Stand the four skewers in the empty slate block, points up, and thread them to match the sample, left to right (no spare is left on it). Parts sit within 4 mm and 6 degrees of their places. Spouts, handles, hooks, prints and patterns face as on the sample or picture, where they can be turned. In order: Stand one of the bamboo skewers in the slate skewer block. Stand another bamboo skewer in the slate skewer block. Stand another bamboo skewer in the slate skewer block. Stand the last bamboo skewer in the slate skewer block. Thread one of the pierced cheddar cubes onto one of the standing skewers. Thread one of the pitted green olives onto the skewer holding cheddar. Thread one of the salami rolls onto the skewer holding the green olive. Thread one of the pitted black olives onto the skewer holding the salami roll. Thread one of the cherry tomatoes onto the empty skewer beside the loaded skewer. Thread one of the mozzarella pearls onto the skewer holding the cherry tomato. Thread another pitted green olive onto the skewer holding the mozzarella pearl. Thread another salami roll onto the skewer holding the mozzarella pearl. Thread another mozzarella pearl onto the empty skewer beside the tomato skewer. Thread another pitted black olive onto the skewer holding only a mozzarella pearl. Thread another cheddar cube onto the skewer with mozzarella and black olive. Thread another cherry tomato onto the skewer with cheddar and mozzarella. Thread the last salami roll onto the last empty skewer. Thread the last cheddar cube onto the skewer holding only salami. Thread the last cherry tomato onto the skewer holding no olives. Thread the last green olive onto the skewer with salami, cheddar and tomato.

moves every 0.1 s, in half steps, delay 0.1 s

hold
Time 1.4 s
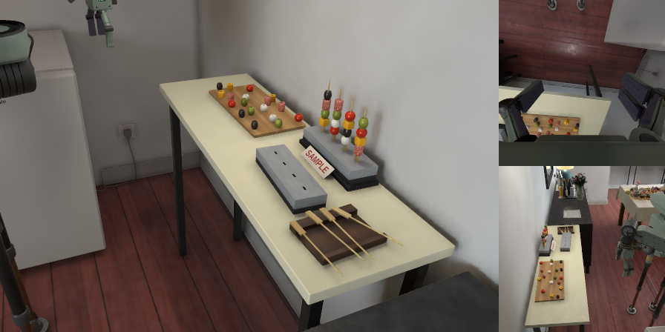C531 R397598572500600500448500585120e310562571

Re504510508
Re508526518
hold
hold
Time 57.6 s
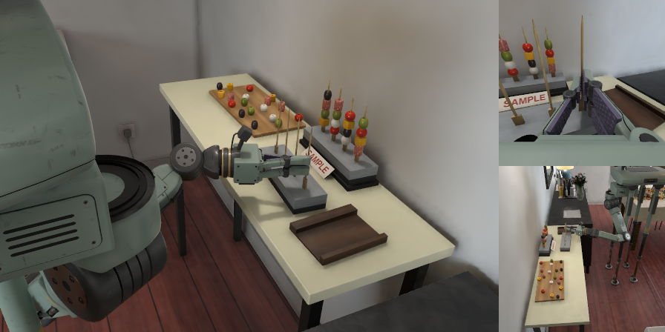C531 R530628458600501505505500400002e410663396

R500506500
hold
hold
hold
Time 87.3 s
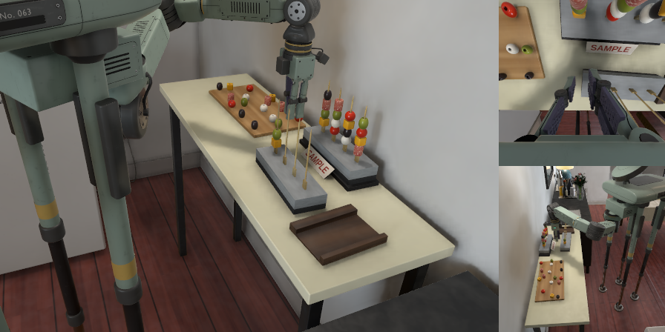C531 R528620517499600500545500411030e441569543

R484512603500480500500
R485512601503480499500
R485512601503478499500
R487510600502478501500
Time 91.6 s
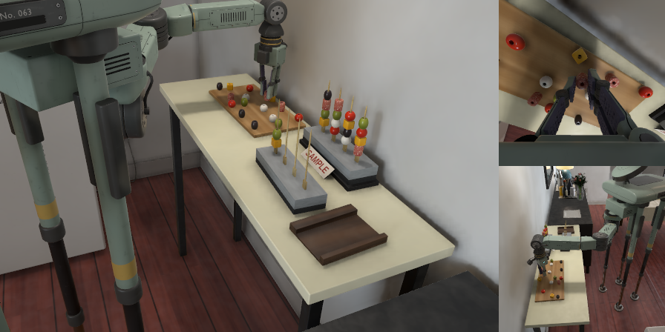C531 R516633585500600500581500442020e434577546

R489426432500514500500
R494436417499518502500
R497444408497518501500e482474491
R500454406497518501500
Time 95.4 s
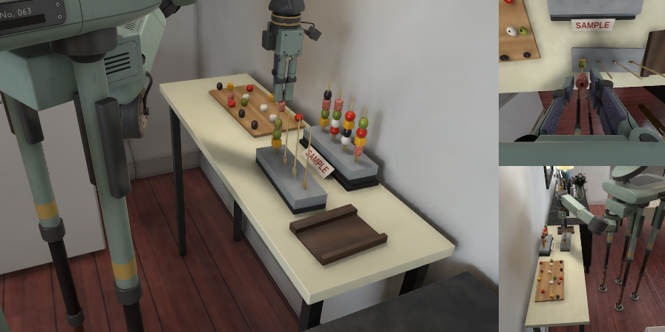C531 R519600497499600500535500406027e442559539

R492476497
R492474497
R494480498
R498490499
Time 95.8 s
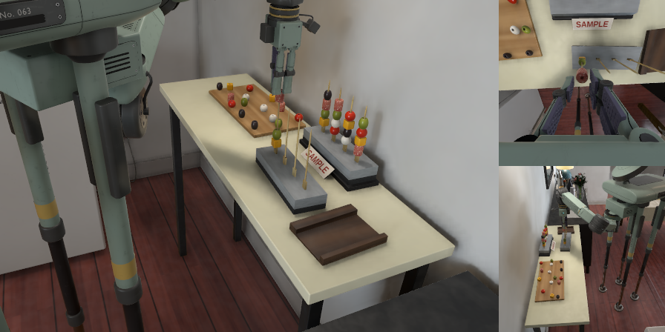C531 R517595497500600500535500406027e441557538

hold
hold
R501500498500502500481
hold
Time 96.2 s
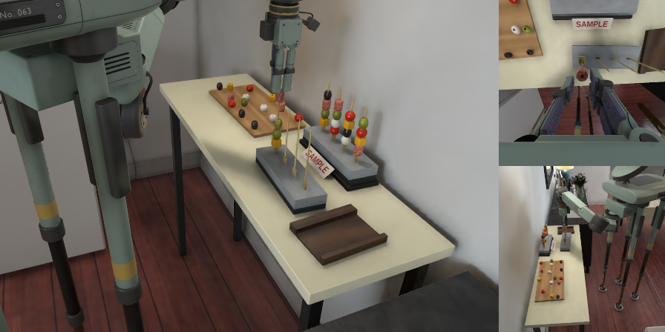C531 R517595497499600500534500406025e441557538

R500498500
hold
hold
hold
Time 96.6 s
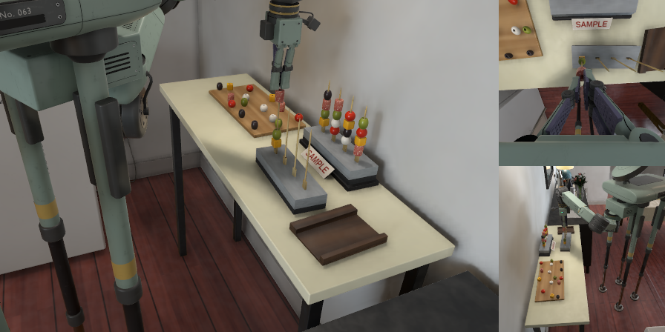C531 R517595497500600500534500406006e441557538

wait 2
R498508499
R498516499
R500522500
R502528501
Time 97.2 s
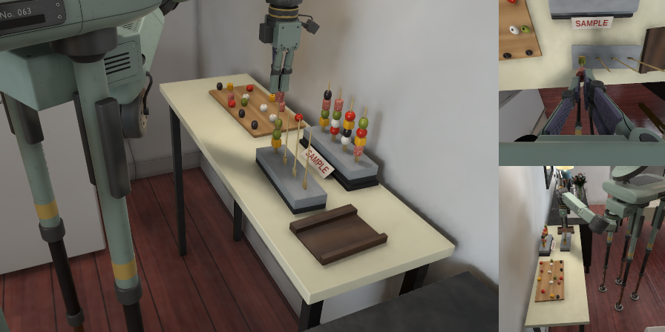C531 R517597496500600500534500406005e441558539

R502548501
R502562501
R502568501
R500562500
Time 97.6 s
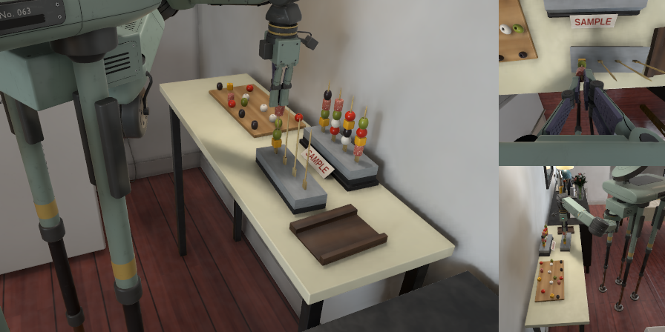C531 R518608497500600500534500406005e441562541

R500548500
R500530500
R500514500
hold
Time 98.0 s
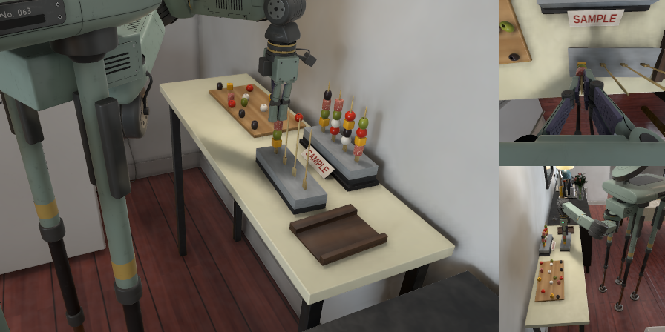C531 R518615496500600500534500406005e441565542

hold
hold
R498490499500500500510
R490480498
R464478493
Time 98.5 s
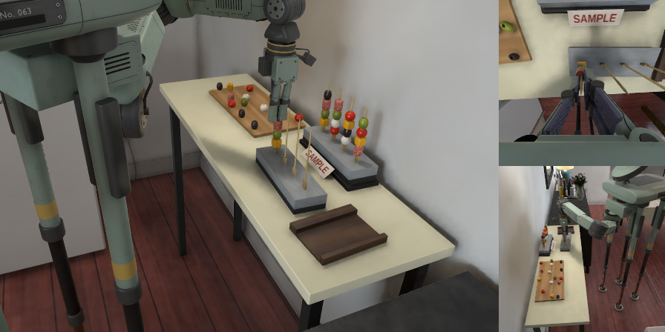C531 R517613496500600500534500406013e440564542

R438488495500498500517e445508505
R439508527
R457526565
R479536586
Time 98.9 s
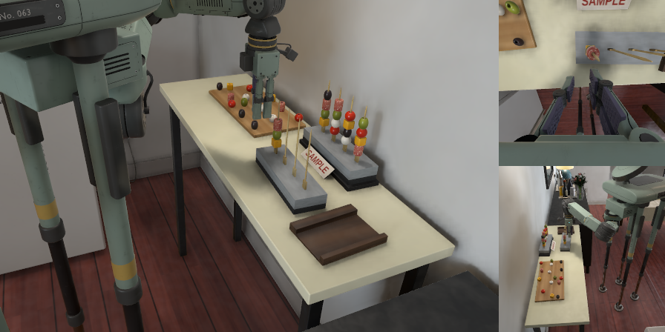C531 R505614502500600500535500406030e426568543

R492536593
R499534596
R506534596
R508536594
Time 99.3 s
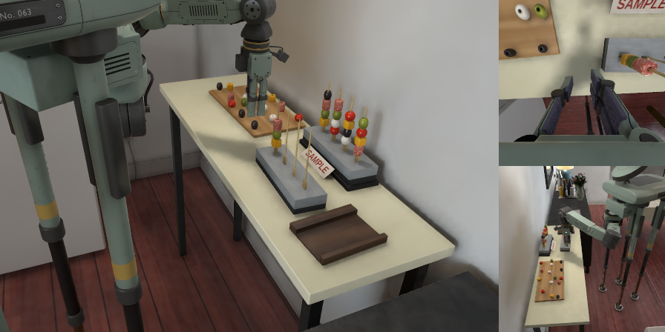C531 R505622522500600499535500406030e419577545

R510538591
R508542584
R508544573
R506538547
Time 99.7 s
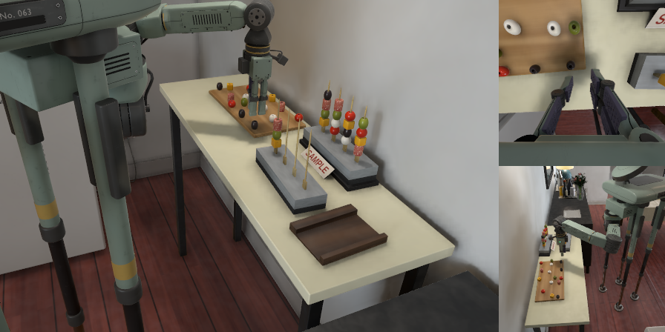C531 R506631540499600499535500406030e417583546

R504528523
R502514507
R501506503
R500502500
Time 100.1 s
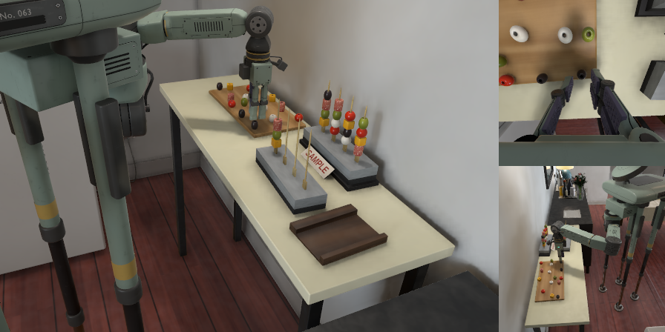C531 R506635543499600500535500406030e417585546

R500502500
hold
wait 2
R500508500
R500518500
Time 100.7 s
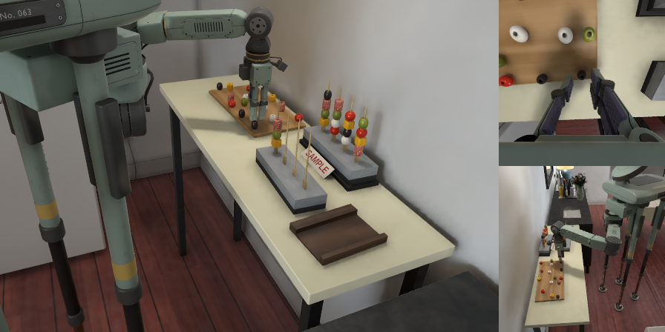C531 R506635543500600500535500406030e417585546

R501528503498502499500
R501532503
R500530500
R500520500
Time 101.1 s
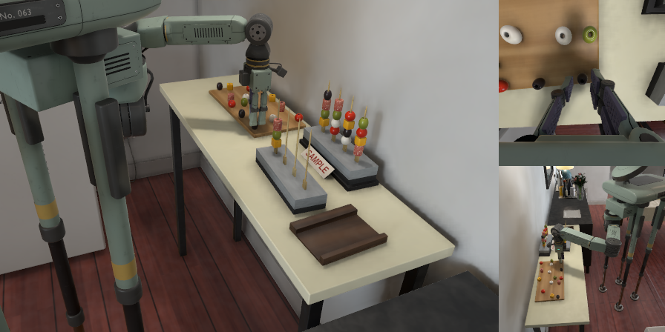C531 R506641543500600499534499406030e417588546

R500508500
hold
hold
R500500500501500498488
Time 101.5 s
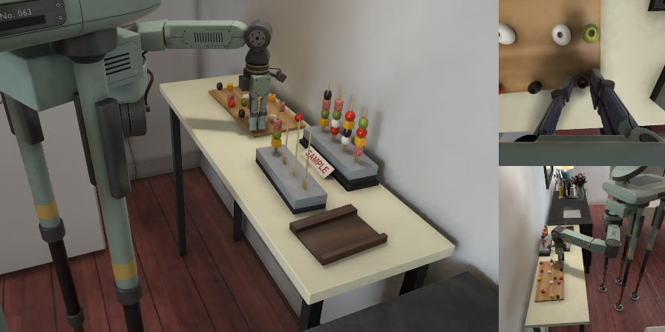C531 R506643543500600499534499406030e416589546

hold
hold
hold
hold
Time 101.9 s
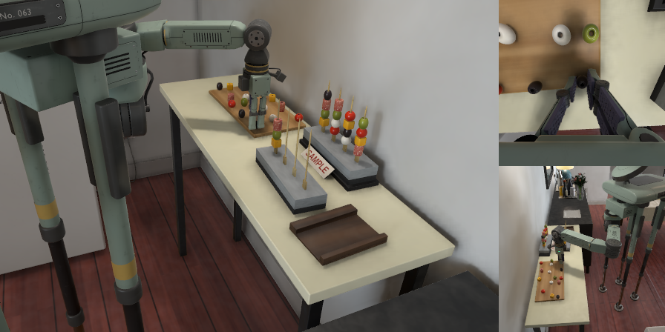C531 R506643543501600500534500406018e416589546

hold
R500486500
R501470498e504490499
R502442494e507478498
R503422486
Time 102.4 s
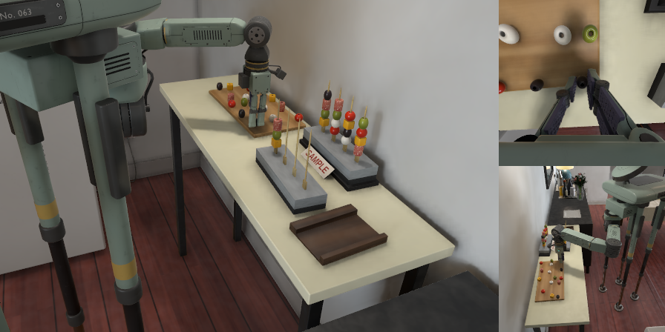C531 R507639543501600500534499406018e417587546

R505412468
R510416448e516420485
R513424435e519418482
R514428426
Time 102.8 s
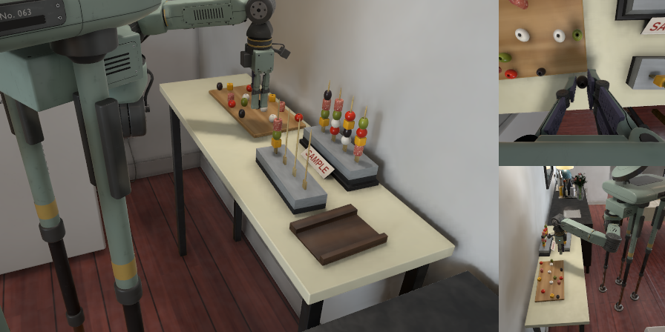C531 R508620535501600500534500406018e420572543

R515434423499500502500
R518440421e543466492
R518440415e547472494
R517444417
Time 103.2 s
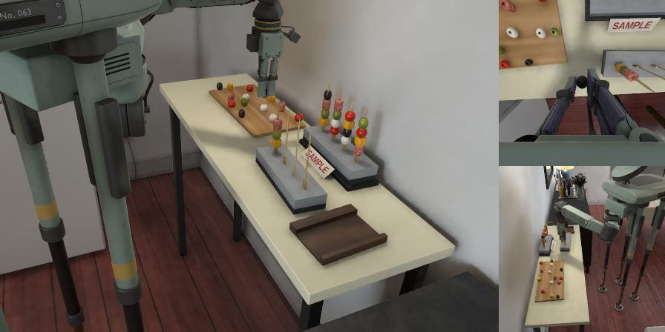C531 R512606517500600500534500406018e428564541

R516446421
R513452428
R511466447
R506482470
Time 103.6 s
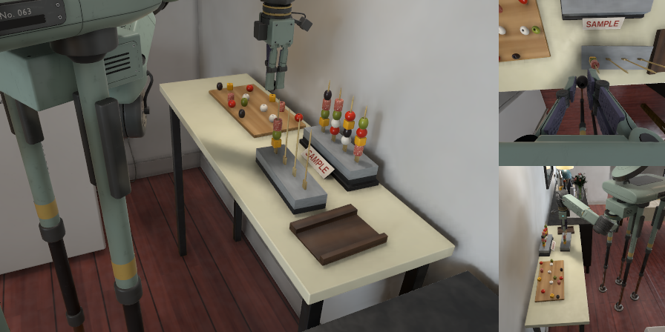C531 R515595501500600501534501406018e436555537

R503490486
R502496494
R501498498
hold
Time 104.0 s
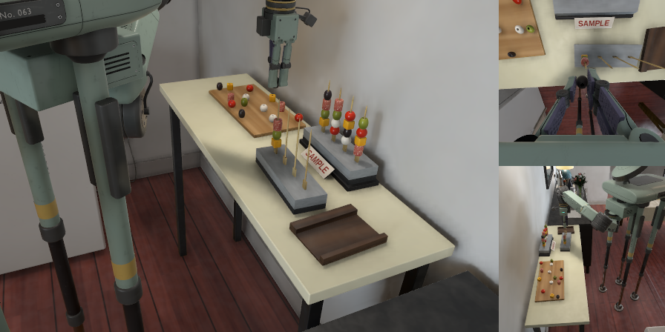C531 R516593498500600500534500406018e437554537

R500500500
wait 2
R508512496
R515524495e522522510
R514532497e529542519
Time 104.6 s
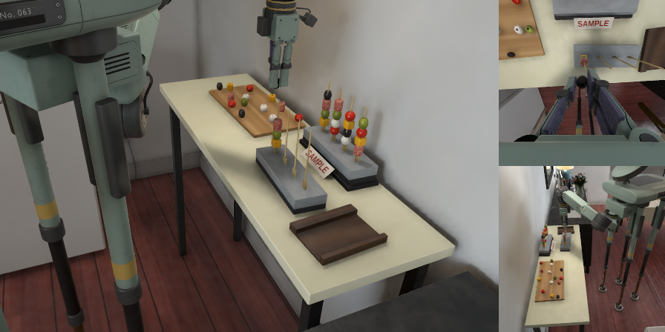C531 R517594497500600500534500406018e439556538

R511532500e520536516
R504526499e507518509
R501520498500500500507
R500512500
